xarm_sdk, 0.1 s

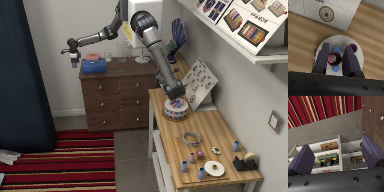R 432 -446 241, 0 0 -100, -24 -97 0, 94. L -235 101 205, -72 -1 -69, -1 100 0, 29. Base. Camera 434 1455 1098, -25 -80 -54, -95 30 0
right.set_servo_cartesian([431.6, -446.4, 240.9, -179.8, -0.2, -13.8])
right.set_gripper_position(850)
left.set_servo_cartesian([-235.3, 101.1, 205.0, -179.8, -46.5, -179.6])
left.set_gripper_position(259)
base.move(0.0, 0.0, 0.0)

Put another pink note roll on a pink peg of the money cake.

right.set_servo_cartesian([431.6, -446.3, 240.9, -179.8, -0.2, -13.8])
left.set_servo_cartesian([-235.1, 100.8, 176.7, -179.7, -46.3, -179.6])
left.set_gripper_position(205)
base.move(0.1, 0.1, 0.0)
